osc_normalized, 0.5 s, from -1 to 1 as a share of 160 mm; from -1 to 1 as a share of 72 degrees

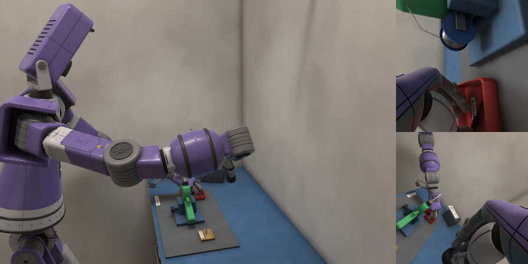R 562 -287 315, 28 32 -91, -9 95 31, 5, tips 16 36 125, 24 56 125, 7 56 126, -10 43 57. L 559 183 34, 53 46 -71, -66 75 0, 21, tips 15 -29 124, 24 -65 125, 6 -65 125, -10 -40 66. Base. Camera 208 -1286 771, 24 93 -29, 96 -26 -4

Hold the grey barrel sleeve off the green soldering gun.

[0.000, 0.000, 0.000, 0.000, 0.000, 0.000, 1.00, 0.000, 0.000, 0.000, 0.000, 0.000, 0.000, 0.000, 0.000, 0.000, 0.000, 0.000, 0.000, 0.001, 0.000, 0.042, 0.000, 0.000, 0.000, 0.59, 0.004, -0.018, -0.004, 0.000, 0.000, 0.000, 0.000, 0.009, -0.004, 0.000, 0.000, 0.000, 0.000, 0.000, 0.000]
